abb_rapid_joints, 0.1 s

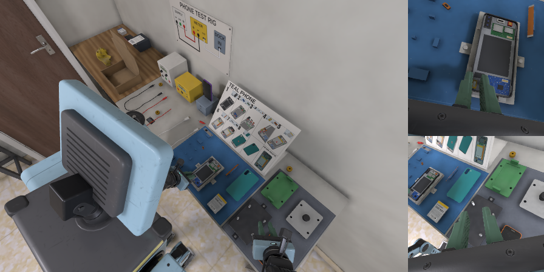R joints 88 111 -65 137 -75 43 -9, 370 -370 208, 58 40 -71, 57 -82 0, 22. L joints 96 17 -102 130 -148 97 106, 382 10 38, 62 -10 -78, -15 -99 1, 13. Torso joints 460. Base. Camera 191 -296 945, 38 37 -85, 64 -77 -5
T_ROB_R: MoveAbsJ [88.4,110.5,-64.8,137.3,-74.7,43.4,-9.5], vmax, fine, tool0;
T_ROB_R: g_MoveTo 22.5;
T_ROB_L: MoveAbsJ [95.9,16.7,-102.5,130.0,-147.9,97.1,105.9], vmax, fine, tool0;
T_ROB_L: g_MoveTo 12.8;
Set_torso [460.2];
Set_base [0.0,0.0,0.0];

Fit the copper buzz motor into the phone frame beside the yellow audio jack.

T_ROB_L: MoveAbsJ [96.1,16.7,-102.1,130.2,-147.5,97.4,105.9], vmax, fine, tool0;
T_ROB_L: g_MoveTo 21.8;
Set_base [-0.1,-0.1,0.0];
